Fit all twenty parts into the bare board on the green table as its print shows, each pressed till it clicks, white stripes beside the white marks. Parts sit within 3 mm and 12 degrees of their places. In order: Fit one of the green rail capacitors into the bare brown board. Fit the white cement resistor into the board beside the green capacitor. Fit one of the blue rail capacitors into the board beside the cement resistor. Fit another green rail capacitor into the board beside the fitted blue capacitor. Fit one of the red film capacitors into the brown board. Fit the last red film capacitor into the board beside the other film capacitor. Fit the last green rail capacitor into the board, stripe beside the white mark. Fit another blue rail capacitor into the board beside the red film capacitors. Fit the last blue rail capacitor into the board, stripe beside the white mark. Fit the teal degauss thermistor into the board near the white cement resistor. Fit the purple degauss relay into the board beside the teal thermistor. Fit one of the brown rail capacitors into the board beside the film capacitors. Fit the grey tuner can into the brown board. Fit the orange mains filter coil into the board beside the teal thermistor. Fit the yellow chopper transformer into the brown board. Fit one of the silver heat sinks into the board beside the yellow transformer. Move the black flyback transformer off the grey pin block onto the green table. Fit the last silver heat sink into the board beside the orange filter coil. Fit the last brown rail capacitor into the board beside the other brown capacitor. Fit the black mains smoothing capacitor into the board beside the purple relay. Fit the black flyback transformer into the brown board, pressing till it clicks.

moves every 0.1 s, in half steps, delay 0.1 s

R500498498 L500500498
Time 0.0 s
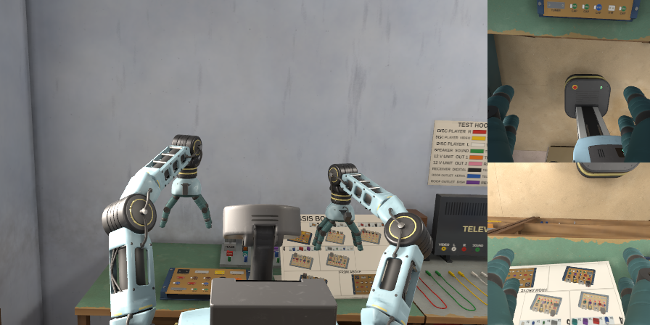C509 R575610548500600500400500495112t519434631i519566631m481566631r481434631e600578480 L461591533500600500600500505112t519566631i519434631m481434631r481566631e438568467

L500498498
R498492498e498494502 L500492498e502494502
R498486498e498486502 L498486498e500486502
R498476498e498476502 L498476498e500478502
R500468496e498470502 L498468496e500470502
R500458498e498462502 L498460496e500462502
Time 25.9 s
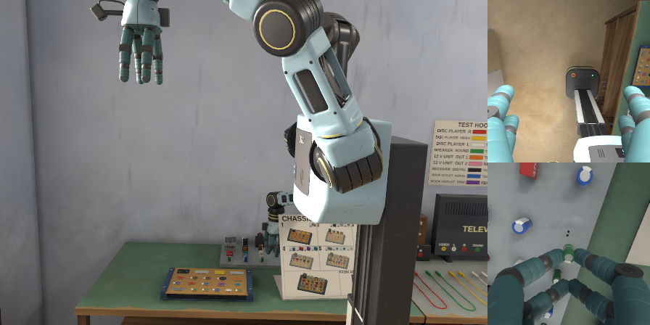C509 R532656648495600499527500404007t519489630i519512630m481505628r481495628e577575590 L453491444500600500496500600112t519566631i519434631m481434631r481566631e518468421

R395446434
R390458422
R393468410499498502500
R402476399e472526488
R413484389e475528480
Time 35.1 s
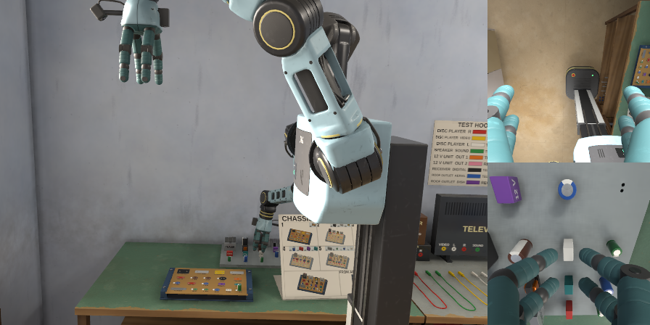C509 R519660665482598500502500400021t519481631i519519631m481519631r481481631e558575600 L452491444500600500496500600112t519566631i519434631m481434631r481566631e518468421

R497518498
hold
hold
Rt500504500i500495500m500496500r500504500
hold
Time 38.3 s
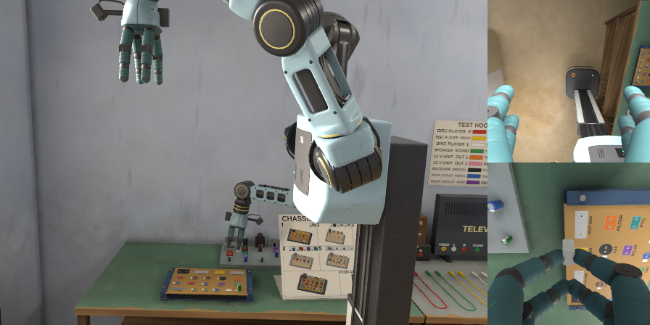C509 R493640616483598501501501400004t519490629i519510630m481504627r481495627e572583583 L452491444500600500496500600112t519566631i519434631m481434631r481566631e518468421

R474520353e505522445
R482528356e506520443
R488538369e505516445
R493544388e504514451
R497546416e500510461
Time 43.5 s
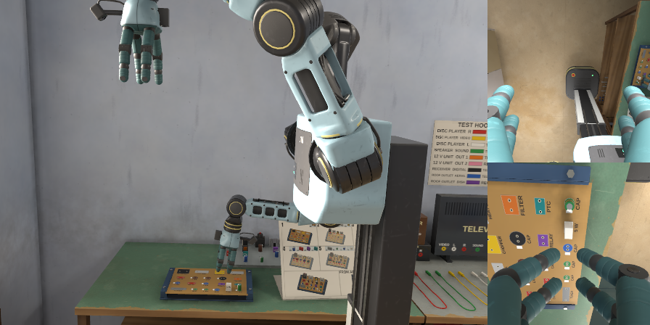C509 R487644578482598499506500400018t519483631i519517631m481516631r481484631e573588569 L452491444500600500496500600112t519566631i519434631m481434631r481566631e518468421

Rm500501500
Rr500499500e501494522
Re502478562
Re501462599
Re495446621
R503500499500500500500e486436624
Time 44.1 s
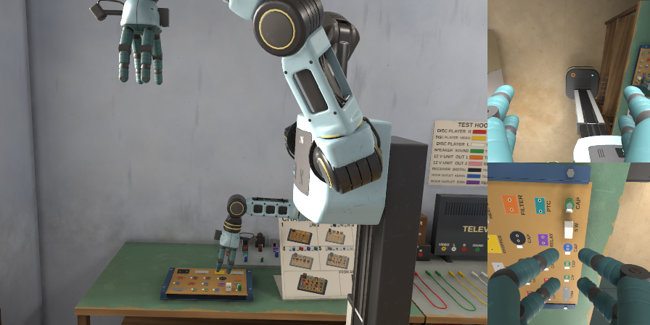C509 R487644578482598499506500400019t519482631i519518631m481517631r481482631e573586576 L452491444500600500496500600112t519566631i519434631m481434631r481566631e518468421

Re473428622
Re463422615
Re453418609
Re442414600
R503498499e434410591
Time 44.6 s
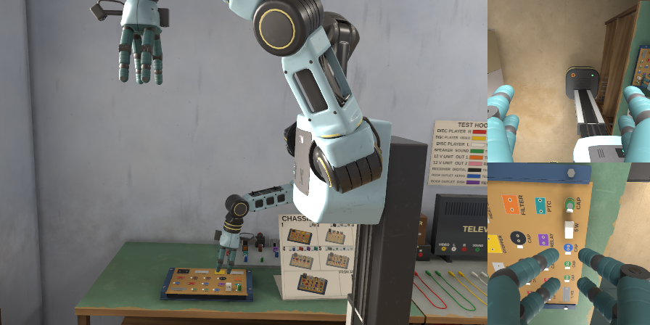C509 R487644578482598500506501400019t519482631i519518631m481517631r481482631e567572600 L452491444500600500496500600112t519566631i519434631m481434631r481566631e518468421

Re435418573
hold
hold
hold
hold
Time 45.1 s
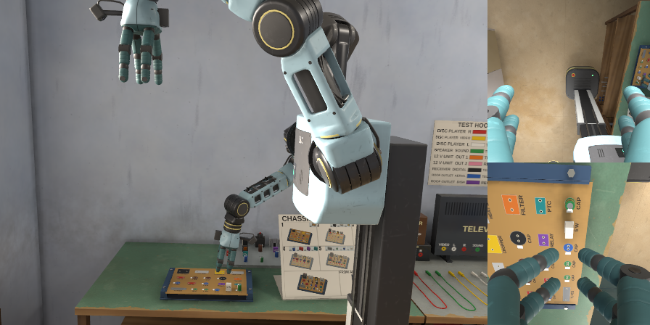C509 R487644578482598499506500400019t519482631i519518631m481517631r481482631e557558613 L452491444500600500496500600112t519566631i519434631m481434631r481566631e518468421

R503498499
hold
R502496501t500497500i500503500m500504500r500496500
R498488508
R495478520500504500500r500497500
R489472542500512500500
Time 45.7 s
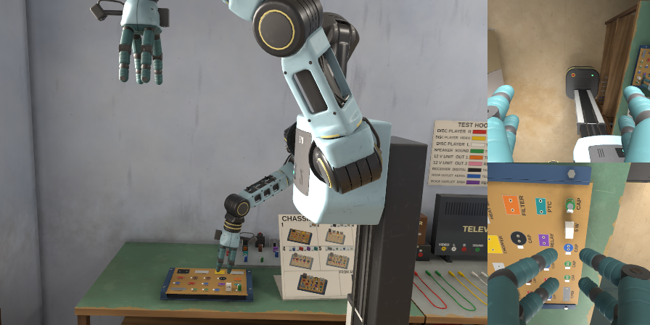C509 R487644578482598499506500400022t519481631i519519631m481519631r481481631e557558613 L452491444500600500496500600112t519566631i519434631m481434631r481566631e518468421

R483470567500522500500
R476472593502532501500
R472476612501540503500
R471480625501546503500
R471484630501548503500
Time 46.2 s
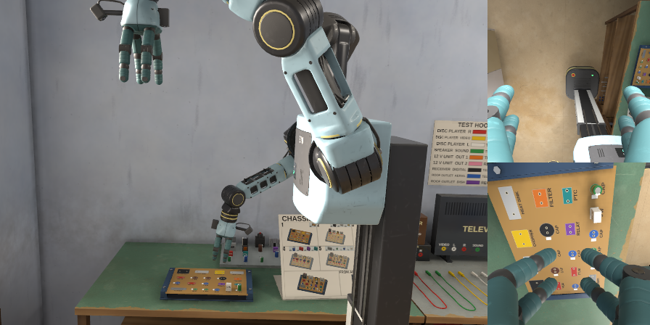C509 R482639592482598501491500400025t519479631i519521631m481521631r481479631e557552616 L452491444500600500496500600112t519566631i519434631m481434631r481566631e518468421

R474486629502550501500
R475488627503550502500
R478492625503550502500
R483494621503550502500
R487496618503550502500
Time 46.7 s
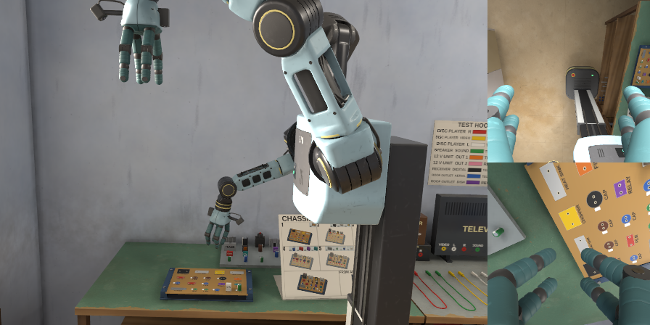C509 R477636616482598507461499408025t519479631i519521631m481521631r481479631e556552616 L452491444500600500496500600112t519566631i519434631m481434631r481566631e518468421

R489496615503550502500
R494498611503550502500
R496498607503550502500
R501500606504550500500
R505500604504550500500
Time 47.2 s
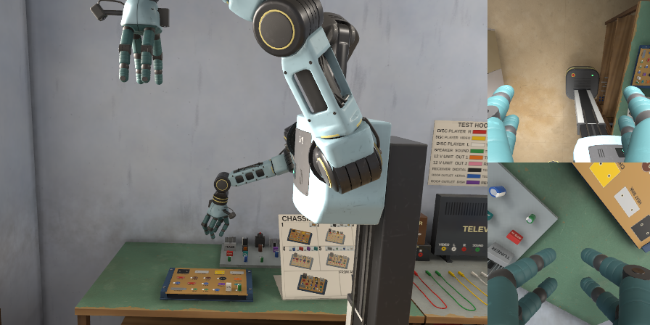C509 R473636642485598514429499429025t519479631i519521631m481521631r481479631e550554616 L452491444500600500496500600112t519566631i519434631m481434631r481566631e518468421

R511502602504550500500
R517504599503550502500
R524506596503550502500
R532508590504550500500
R543512580504550500500
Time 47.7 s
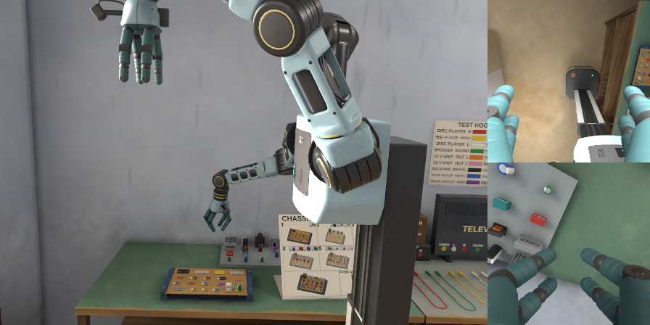C509 R475637663490598519409499458025t519479631i519521631m481521631r481479631e542557614 L452491444500600500496500600112t519566631i519434631m481434631r481566631e518468421

R554514573504550498500
R567516559503550499500
R578516545504550498500
R584516527504550500500
R589516514505550499500
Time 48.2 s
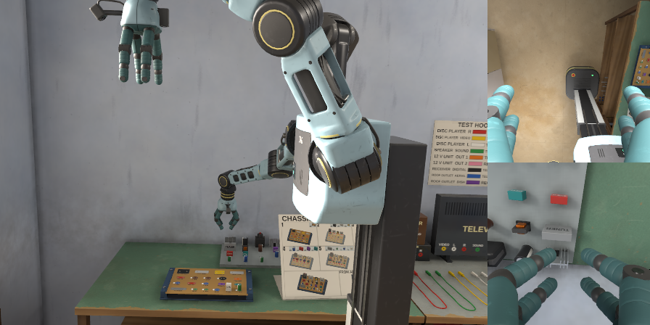C509 R485640678498597523400500492025t519479631i519521631m481521631r481479631e535559613 L452491444500600500496500600112t519566631i519434631m481434631r481566631e518468421

R591516501503550499500
R590516491503550499500
R586516482503550499500
R583516475503550499500
R581514470501550498500
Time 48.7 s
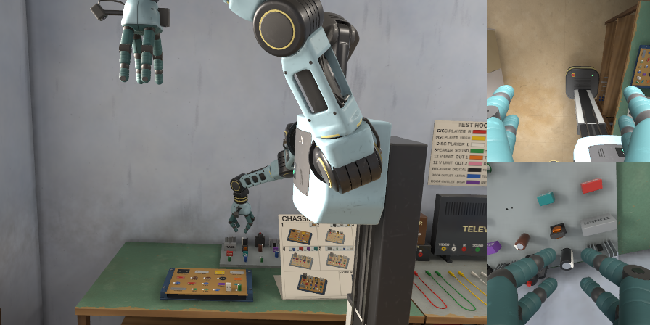C509 R503644680506597524404500526025t519479631i519521631m481521631r481479631e546558614 L452491444500600500496500600112t519566631i519434631m481434631r481566631e518468421

R581514467501550498500
R579512466501550498500e551490496
R577514462501550498500
R573514460501550498500
R571514459501550498500
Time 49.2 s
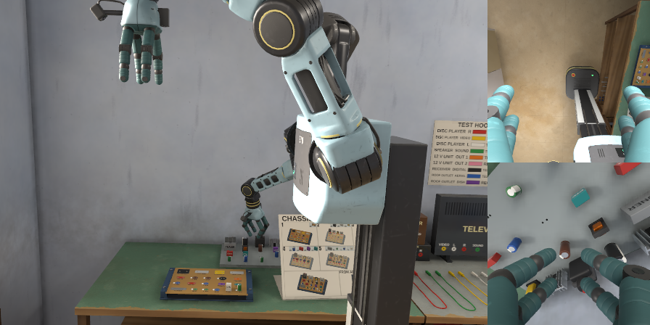C509 R519647674515596521419500558025t519479631i519521631m481521631r481479631e557557613 L452491444500600500496500600112t519566631i519434631m481434631r481566631e518468421

R570514458501550498500
R568514457501550498500
R566514456501550498500
R566514456501550498500
R563514454501550498500
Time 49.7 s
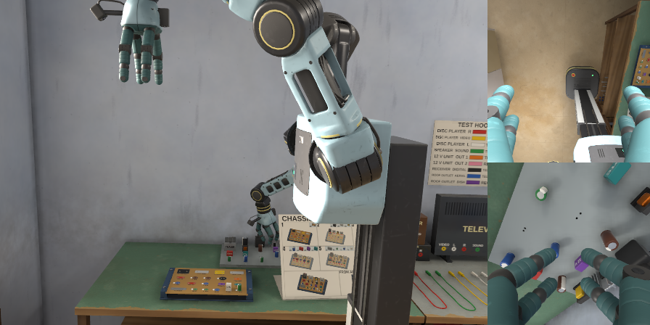C509 R533650666523596516444500583025t519479631i519521631m481521631r481479631e567558611 L452491444500600500496500600112t519566631i519434631m481434631r481566631e518468421

R560516455501550498500
R557516455501548498500
R556516457499548497500
R553516459499544497500
R545516464500540500500
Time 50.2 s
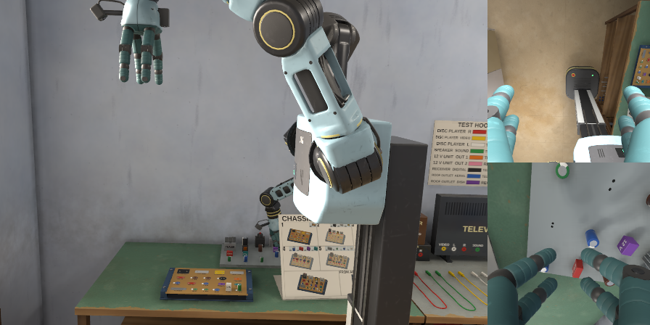C509 R545654657528596508475500597025t519479631i519521631m481521631r481479631e574560606 L452491444500600500496500600112t519566631i519434631m481434631r481566631e518468421

R536514471500532500500
R526512476500524500500
R517506484501516498500
hold
hold
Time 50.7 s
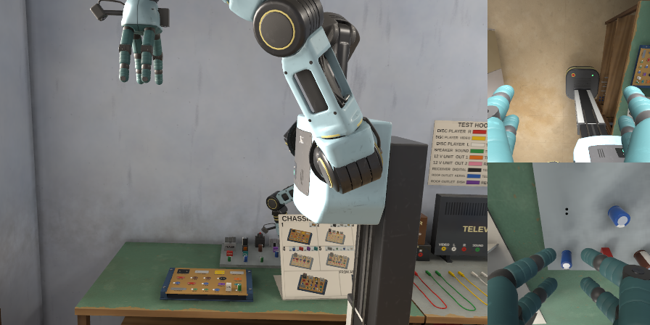C509 R552657651529596501497500600025t519479631i519521631m481521631r481479631e578562603 L452491444500600500496500600112t519566631i519434631m481434631r481566631e518468421

R503500499500500500500
hold
hold
R504498498
R511498497
R523500497
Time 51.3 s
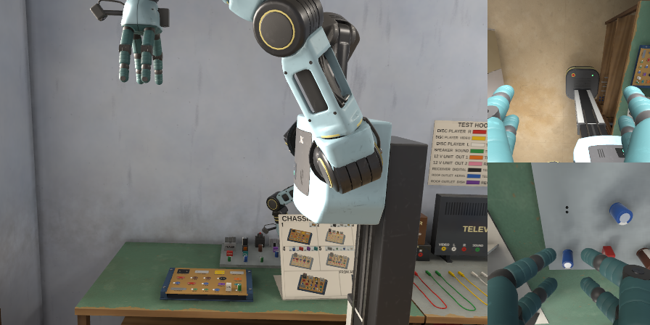C509 R552657651530595501498500600025t519479631i519521631m481521631r481479631e578562603 L452491444500600500496500600112t519566631i519434631m481434631r481566631e518468421

R537504497
R546508497
R544516496e511514481
R534524497e501520482
R520526498
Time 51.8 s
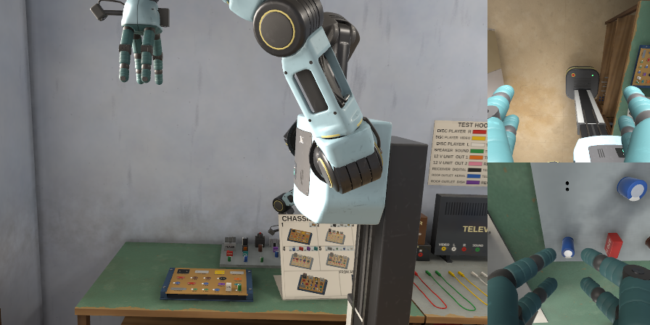C509 R559658651530596501498500600025t519479631i519521631m481521631r481479631e580562601 L452491444500600500496500600112t519566631i519434631m481434631r481566631e518468421

R508524498
R504516498
hold
hold
Rt500504500i500496500m500495500r500505500
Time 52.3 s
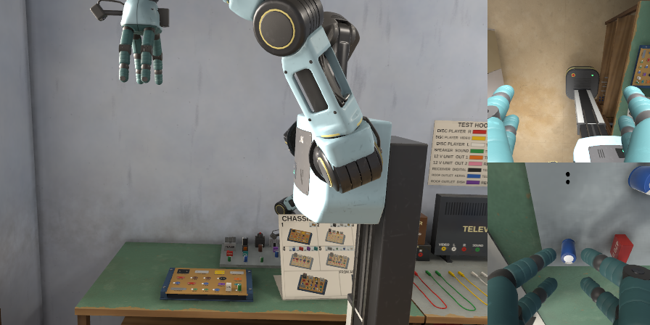C509 R561663651530595501498500600025t519479631i519521631m481521631r481479631e579565599 L452491444500600500496500600112t519566631i519434631m481434631r481566631e518468421

hold
Rt500504500i500496500m500495500
Rt500504500i500496500m500496500r500504500
Ri500496499m500495499r500505499
Rt500510496i500485494m500484494r500516494
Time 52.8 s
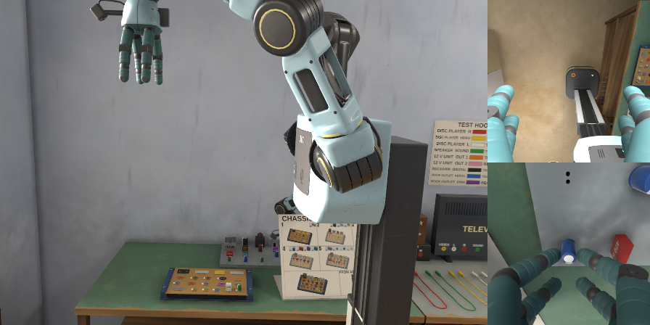C509 R561663651530595501498500600016t519484631i519516631m481516631r481484631e579565599 L452491444500600500496500600112t519566631i519434631m481434631r481566631e518468421

Rt500504499i500494498m500494498r500506498
Rt500511496i500484494m500486494r500514494
Rt500517492i500474487m500481489r500519489
Rt500520489i500469482m500477485r500523485
Rt500521489i500468481m500476484r500524485
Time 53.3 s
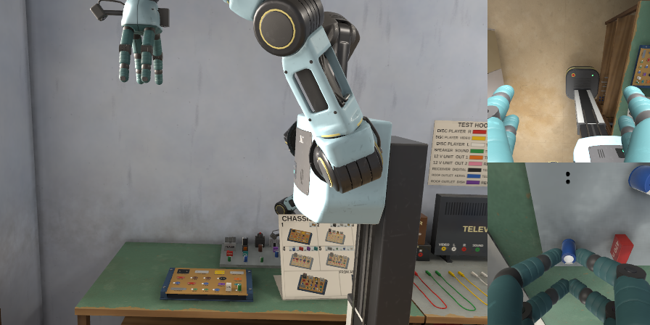C509 R561663651530595501498500600010t519487630i519513630m481505628r481495628e579565599 L452491444500600500496500600112t519566631i519434631m481434631r481566631e518468421

Rr500523485
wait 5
R502498497
hold
hold
hold
R501484498
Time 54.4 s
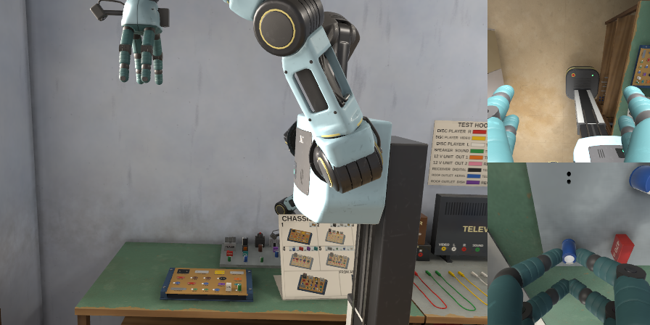C509 R561663651530595501498500600009t519488630i519513630m481505628r481495627e579565599 L452491444500600500496500600112t519566631i519434631m481434631r481566631e518468421

R500470500
R492460509500494500500
R484460523500484500500
R475468534500472500500
R468476541500462500500
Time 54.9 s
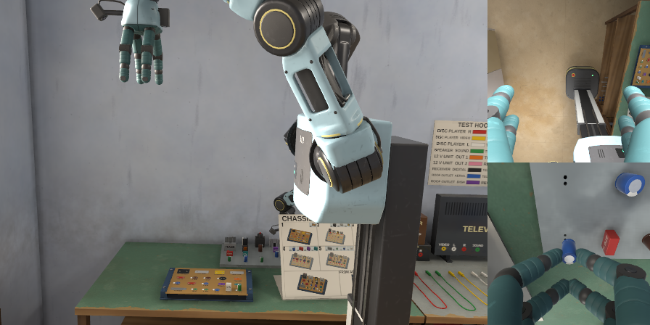C509 R559657653530596502493500600009t519488630i519513630m481505628r481495627e581562600 L453491444500600500496500600112t519566631i519434631m481434631r481566631e518468421

R464482544500454500500
R460484546500450500500
R457486544500448500500
R455486543500448500500
R454488542500448500500
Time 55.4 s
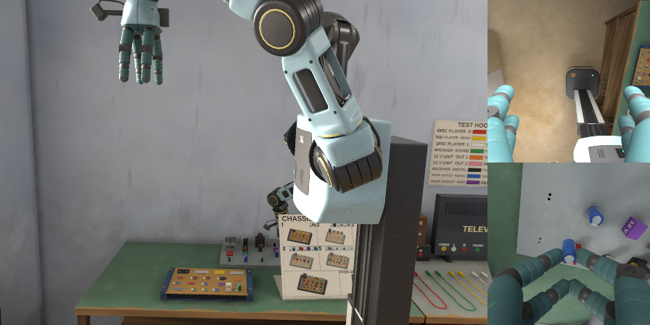C509 R551654662528595511462500592009t519488630i519513630m481505628r481495627e576560604 L452491444500600500496500600112t519566631i519434631m481434631r481566631e518468421

R450488540500450500500
R445490537502450501500
R441490532502448501500
R440492527502448501500
R436492520500448500500
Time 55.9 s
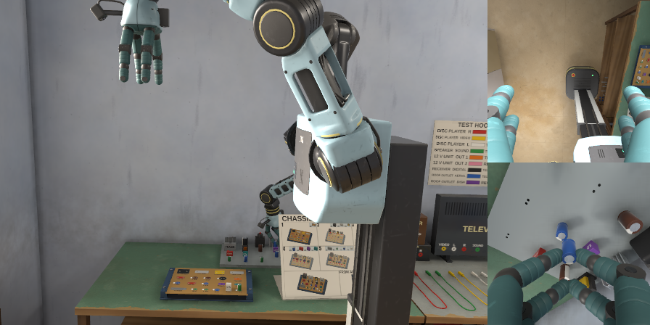C509 R540652670522595520432500573009t519488630i519513630m481505628r481495627e570559608 L452491444500600500496500600112t519566631i519434631m481434631r481566631e518468421

R434494509500448500500
R432494501500448500500
R431494491500450500500
R431494482499450502500
R435496472499450502500
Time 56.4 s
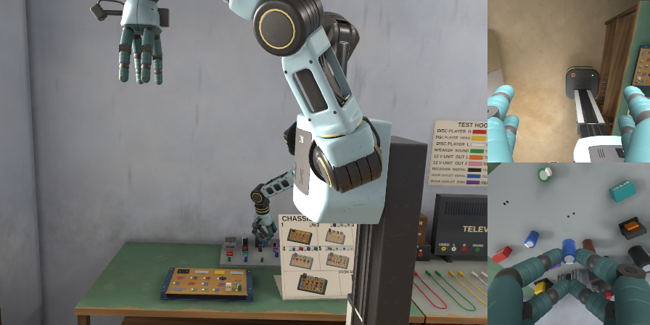C509 R526651672514595527410501544009t519488630i519513630m481505628r481495627e565558611 L452491444500600500496500600112t519566631i519434631m481434631r481566631e518468421

R438496463499448502500e499486509
R443496456500448500500
R444498450500448500500
R447498445500448500500
R449498441499448502500
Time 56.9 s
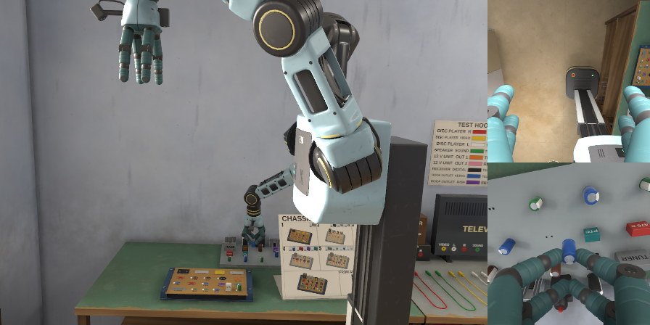C509 R513651664503595530400501509009t519488630i519513630m481505628r481495627e565556612 L452491444500600500496500600112t519566631i519434631m481434631r481566631e518468421

R452498436499450502500
R454500433499450502500
R456500429500450500500
R457500427499448502500
R459498424500448500500
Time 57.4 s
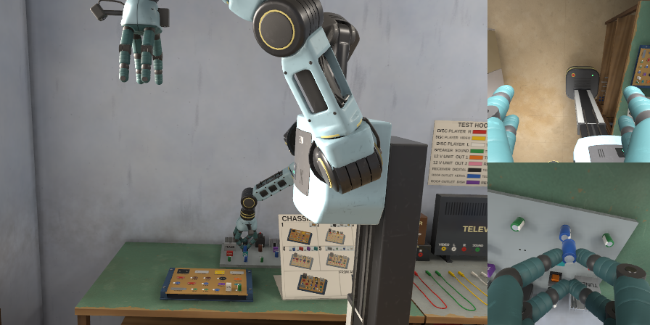C509 R503651651493595529403501474009t519488630i519513630m481505628r481495627e566554613 L452491444500600500496500600112t519566631i519434631m481434631r481566631e518469421

R461500421500448500500t499520491i500467480
R461498418500448500500
R462500416497448501500
R464500413497448501500
R466500409497448501500
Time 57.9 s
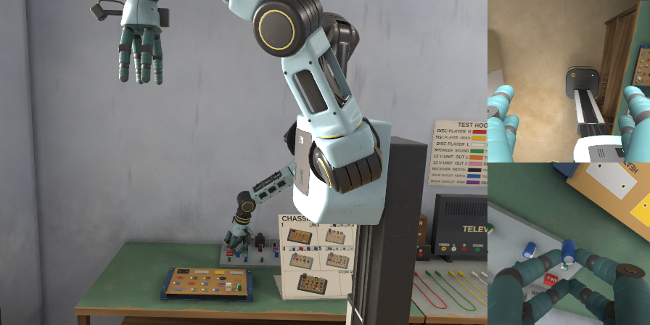C509 R495651635483595525419501441009t518487630i519513630m481505628r481495627e565552614 L452491444500600500496500600112t519566631i519434631m481434631r481566631e518468421

R467498408500450500500
R467500403500450500500
R468500401500448500500
R469500397497448501500
R470500395497448501500
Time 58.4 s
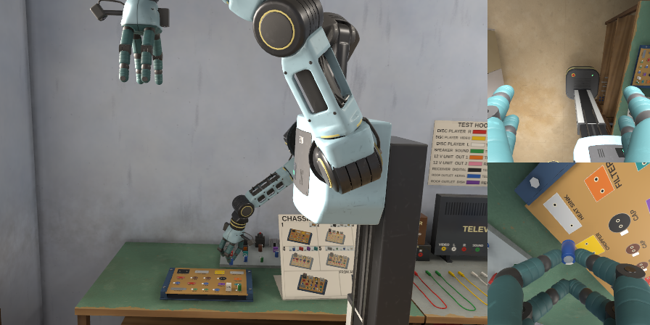C509 R488652618476595518442501419009t518487630i519513630m481505628r481495627e561552615 L452491444500600500496500600112t519566631i519434631m481434631r481566631e518468421

R470500391497448501500
R472500387500450500500
R472498385500450500500
R473498390500454500500
R477498399498458499500
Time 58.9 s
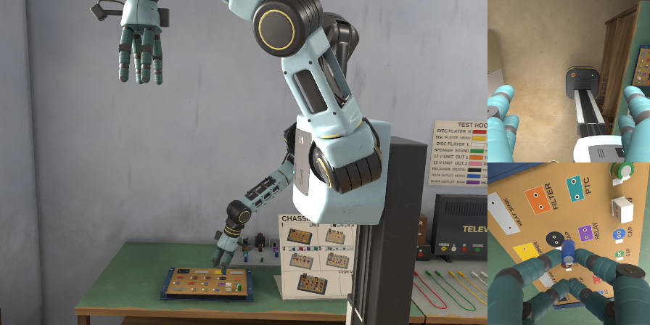C509 R482652593471596508478501403009t518487630i519513630m481505628r481495627e556555615 L452491444500600500496500600112t519566631i519434631m481434631r481566631e518468421

R482498414497466501500
R488498432497472501500t501521489i499469480
R494500456i499469480
Ri499469480
Ri499468481
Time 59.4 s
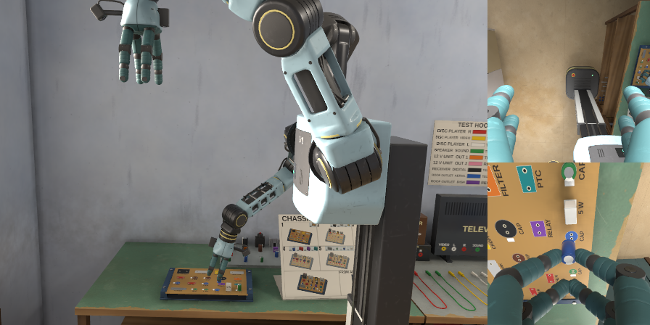C509 R479652578471596501498500400009t518487630i519513630m481505628r481495627e552561612 L452491444500600500496500600112t519566631i519434631m481434631r481566631e518468421

Ri499468481
R501498498i499468481
Ri499468481
R498502499500502500500i499468481
R494510499497506501500i499468480
R491518499497508501500i499468480
R494524499i499468481
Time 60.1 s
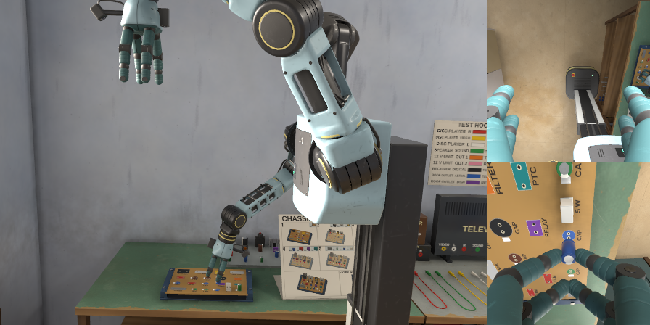C509 R478653578470596500497499400009t519487630i519513630m481505628r481495627e552562611 L452491444500600500496500600112t519566631i519434631m481434631r481566631e518468421

R497520498i498468481
R501514498500502500500i498468481
Ri498468480
Ri498468480
Ri498468481
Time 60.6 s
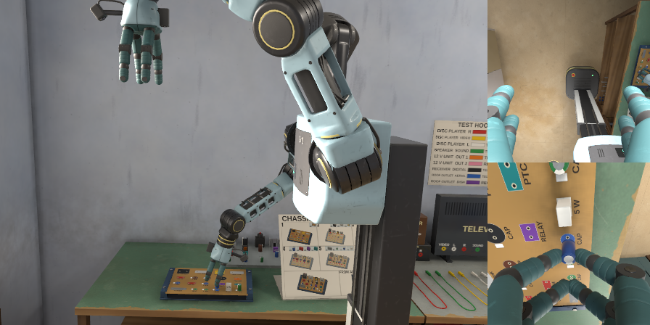C509 R477656578471596500495499400009t519487630i519513630m481505628r481495627e552566609 L452491444500600500496500600112t519566631i519434631m481434631r481566631e518468421

Ri498468481
Ri498468480
R501500498i498468480
R501502498i498468480
R503506499i498468481
R503508499i498468481
R503510499i498468480
R501512498i498468480
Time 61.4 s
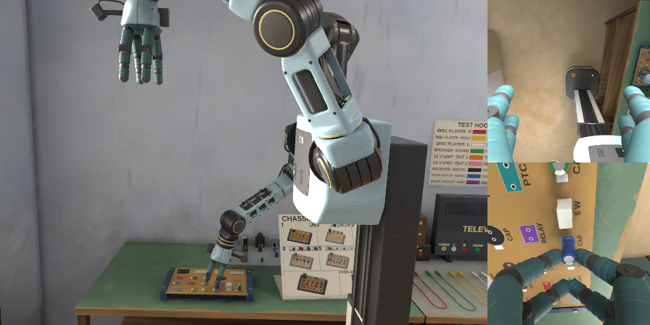C509 R477657578471596500495499400009t519487630i519513630m481505628r481495627e552566609 L452491444500600500496500600112t519566631i519434631m481434631r481566631e518468421

R501512498t500520490i498468480
R501512498i498468480
R503514499i498468480
R503514499i498468480
Ri498468480
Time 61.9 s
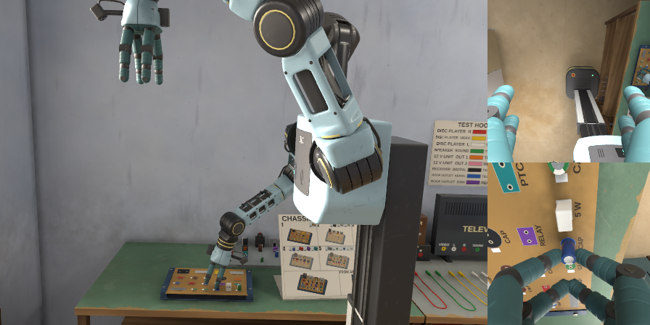C509 R477659578471596500495499400009t519487630i519513630m481505628r481495627e552567608 L453491444500600500496500600112t519566631i519434631m481434631r481566631e518468421

Ri498468481
Ri498469481
Ri498469481
Ri498469481
Ri498469481
R503506499i498469481
R501502498i498469481
R501500498t500511495i499483492m500487493r500512493
R501498498t500501500i500500499m500501500r500500501
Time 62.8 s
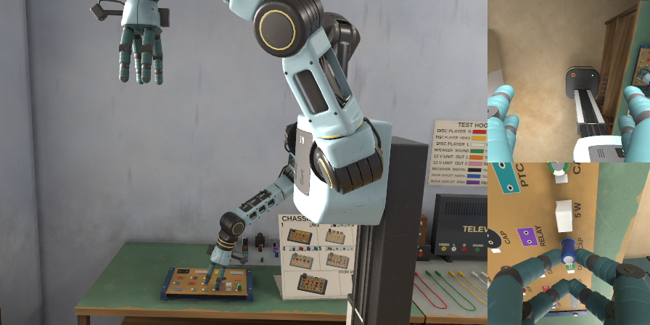C509 R477659578471596500495499400009t519487630i519512630m481505628r481495627e551567608 L453491444500600500496500600112t519566631i519434631m481434631r481566631e518469421

Rt500498500i500502500m500502500r500498500
R501496498t500496500i500504500m500504500r500496500
R501490498
R503476499
R498466511500502500500m500505501r500495501
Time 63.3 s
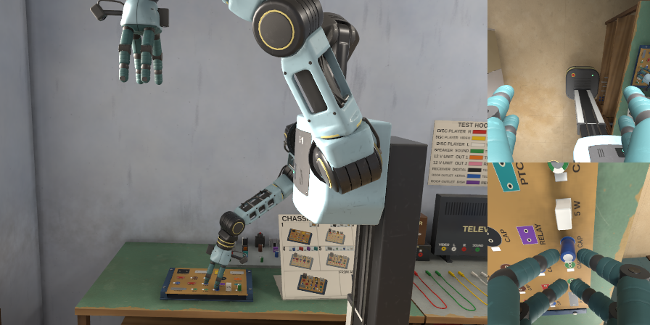C509 R477658578471596500495499400018t519483630i519517630m481509628r481491628e551567608 L452491444500600500496500600112t519566631i519434631m481434631r481566631e518469421

R486464531501508498500t500499501i500502501m500507502r500493502
R473470561500516496500m500508503r500492503
R460478586500524493500t500499501i500502501m500506502r500494502
R454484608499532490500t500499500m500504501r500496501e471492506
R454490622498536487500e468502499
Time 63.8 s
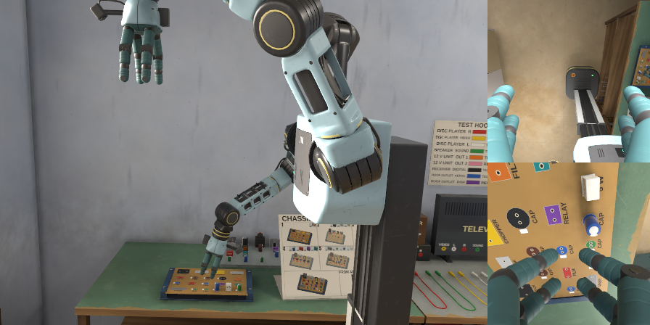C509 R472652588473596503486499401021t519481631i519519631m481517630r481483630e549562612 L452491444500600500496500600112t519566631i519434631m481434631r481566631e518468421

R459492630498536487500r500498501
R466496634497536489500
R477498635497534489500
R490500636497532489500m500501500
R510502634496530491500
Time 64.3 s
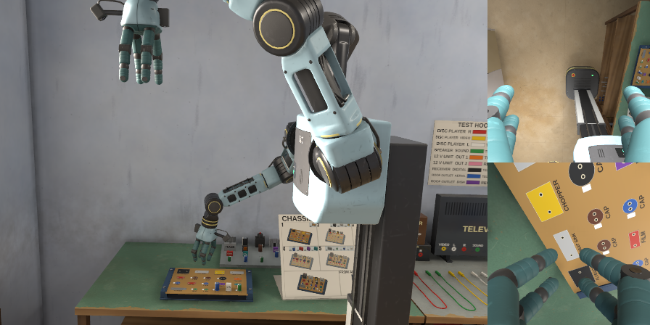C509 R464652615483598506462499408022t519481631i519519631m481519631r481480631e543563611 L452491444500600500496500600112t519566631i519434631m481434631r481566631e518468421

R534504630498528492500
R558506621498526492500
R582508608498524492500
R602510590497524493500
R617510573499522495500
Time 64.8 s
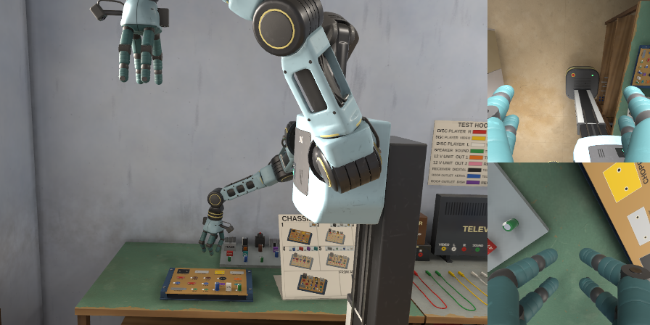C509 R472653640490599505445499416022t519481631i519519631m481520631r481480631e540562612 L452491444500600500496500600112t519566631i519434631m481434631r481566631e518468421

R627510556499520495500
R633510538499516495500
R637510524499514495500
R638512516498512496500
R631512507498512496500
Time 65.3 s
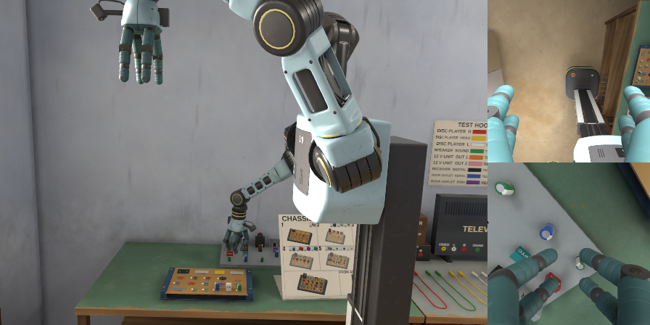C509 R498656650494600504435500424022t519481631i519519631m481520631r481480631e551555615 L452491444500600500496500600112t519566631i519434631m481434631r481566631e518468421

R620512502
R602510498499506497500
R581510498499504497500e545500487
R558508497e537508485
R533504496
